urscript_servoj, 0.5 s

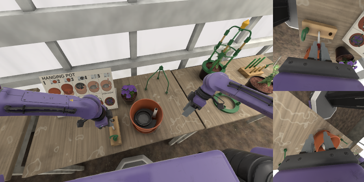R joints 109 96 59 123 -44 -96 4, 336 -323 189, -18 39 -90, -72 57 39, 34. L joints 120 37 45 131 -74 -50 12, 355 90 160, 2 -21 -98, 100 9 0, 13. Torso joints 756. Base. Head -10 54. Camera 122 -13 742, 58 -10 -81, -17 -99 0
servoj([1.9023, 1.6719, 1.0240, 2.1536, -0.7604, -1.6759, 0.0696]) # right
rq_move(162) # right
servoj([2.0874, 0.6485, 0.7786, 2.2850, -1.2943, -0.8805, 0.2032]) # left
rq_move(220) # left
set_torso([0.756])
set_base([0.000, 0.000, 0.0000])
set_head([-0.1726, 0.9419])

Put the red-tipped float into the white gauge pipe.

servoj([1.9031, 1.6725, 1.0254, 2.1530, -0.7576, -1.6790, 0.0705]) # right
servoj([2.2624, 0.6946, 0.8874, 2.3087, -0.9803, -1.0370, 0.1521]) # left
rq_move(226) # left
set_torso([0.755])
set_base([0.000, 0.000, -0.0001])
